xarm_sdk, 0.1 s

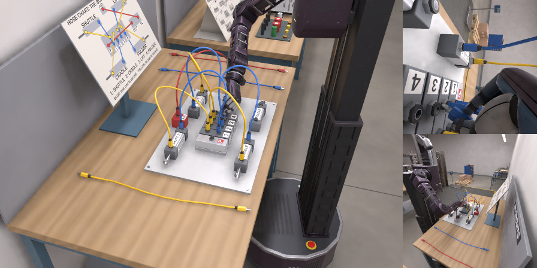R 354 124 963, 61 41 -68, -50 86 7, 1, tips 18 31 104, 13 50 105, 6 38 52, -9 36 47, -19 36 43. Base. Camera 365 1316 1839, 5 -77 -64, -100 -5 -1
arm.set_servo_cartesian([354.4, 123.8, 963.1, 173.8, 47.0, -154.3])
arm.set_gripper_position(8)
arm.move_thumb(17.6, 30.5, 104.2)
arm.move_index(13.1, 49.9, 105.2)
arm.move_middle(5.7, 37.7, 52.4)
arm.move_ring(-8.8, 36.4, 46.9)
arm.move_little(-18.5, 35.6, 42.5)
base.move(0.0, 0.0, 0.0)

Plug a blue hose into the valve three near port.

arm.set_servo_cartesian([354.8, 122.8, 963.0, 173.8, 47.0, -154.3])
arm.set_gripper_position(0)
arm.move_thumb(17.3, 60.2, 89.2)
arm.move_index(19.1, 20.1, 89.1)
arm.move_middle(5.7, 37.7, 52.3)
arm.move_ring(-9.1, 35.8, 46.8)
arm.move_little(-18.2, 35.6, 42.4)
base.move(-0.1, 0.2, 0.0)
